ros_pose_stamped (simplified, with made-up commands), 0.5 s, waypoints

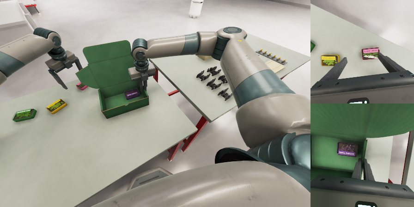R 614 -110 61, 10 1 -99, 8 -100 0, 9. L 810 286 82, 12 12 -98, 71 -71 0, 122. Base. Camera 131 -24 554, 58 -19 -79, -32 -95 0
right_pose: {position: {x: 0.6139, y: -0.1098, z: 0.0614}, orientation: {x: -0.998, y: -0.039, z: -0.052, w: 0.002}}
right_gripper: {position: 0.0088}
left_pose: {position: {x: 0.8095, y: 0.2859, z: 0.0821}, orientation: {x: -0.920, y: -0.381, z: -0.081, w: 0.033}}
left_gripper: {position: 0.1223}
base: {forward: 0.0000, left: 0.0000, turn_left: 0.000}

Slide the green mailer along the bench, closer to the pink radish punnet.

right_pose: {position: {x: 0.6120, y: -0.1098, z: 0.0628}, orientation: {x: -0.998, y: -0.039, z: -0.053, w: 0.001}}
right_gripper: {position: 0.0070}
left_pose: {position: {x: 0.8077, y: 0.2858, z: 0.0839}, orientation: {x: -0.920, y: -0.381, z: -0.082, w: 0.033}}
base: {forward: 0.0186, left: 0.0024, turn_left: -0.018}
